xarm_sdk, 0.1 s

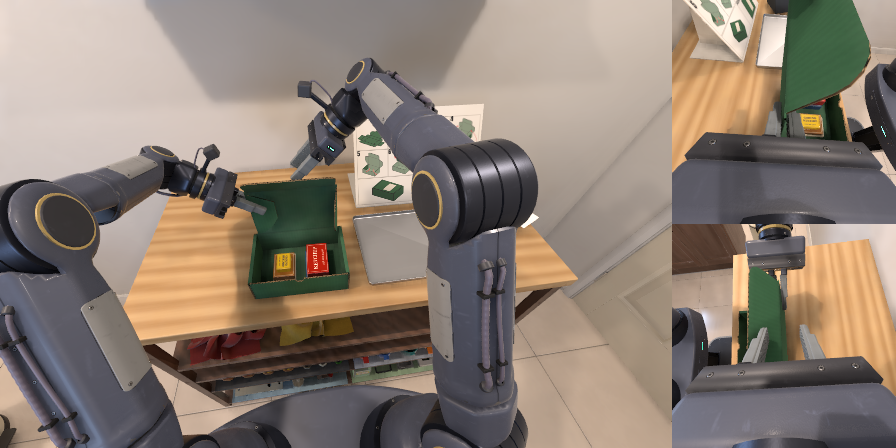R 551 6 273, 1 67 -75, 100 -1 0, 45. L 544 104 175, -3 -81 -58, -100 3 0, 7. Base. Head -8 47. Camera 52 -11 624, 67 -10 -73, -14 -99 0
right.set_servo_cartesian([551.4, 6.4, 272.8, -180.0, -41.7, 89.5])
right.set_gripper_position(344)
left.set_servo_cartesian([544.4, 104.4, 174.7, 179.8, -54.6, -91.8])
left.set_gripper_position(55)
base.move(0.0, 0.0, 0.0)
head.move(-8.0, 47.0)

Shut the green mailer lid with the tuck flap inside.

right.set_servo_cartesian([535.8, 6.5, 258.4, -179.2, -41.8, 89.3])
right.set_gripper_position(352)
left.set_servo_cartesian([547.6, 105.2, 174.6, 178.5, -54.9, -88.8])
left.set_gripper_position(4)
base.move(0.0, -0.1, 0.0)
